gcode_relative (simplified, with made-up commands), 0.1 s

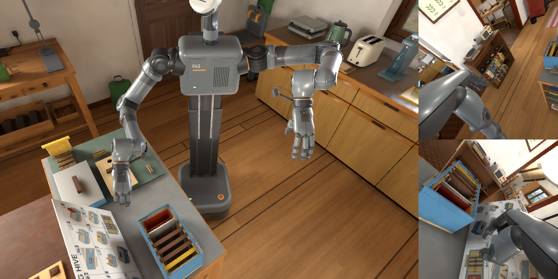R 586 -387 177, 18 -23 -95, 97 21 14, 9, tips 17 28 124, 25 64 125, 6 43 74, -13 40 66. L 557 252 443, 0 0 -100, -100 0 0, 96, tips 17 13 122, 29 -106 123, 6 -107 125, -18 -107 121. Base. Camera 1123 -123 1088, -68 9 -73, 9 99 3

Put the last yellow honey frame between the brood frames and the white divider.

T1 G91 G1 X-16.4 Y-16.3 Z-0.3 A0.0 B0.0 C0.0 S9.3
